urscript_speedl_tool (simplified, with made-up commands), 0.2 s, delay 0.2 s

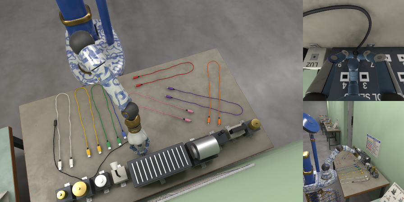R -23 1040 179, 19 81 -55, 95 -29 -11, 14, tips 0 -8 146, 10 13 142, 18 -10 95. Base. Camera 1086, 2 92 40, 100 -2 0

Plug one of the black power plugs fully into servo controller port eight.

speedl(in_tool([-0.006, 0.002, 0.000, 0.00, 0.00, 0.00]), a=5)
rq_move(255)
set_thumb([0.000, 0.000, 0.000])
set_index([0.000, 0.000, 0.000])
set_middle([0.000, 0.000, 0.000])
set_base([0.000, 0.000, 0.00])
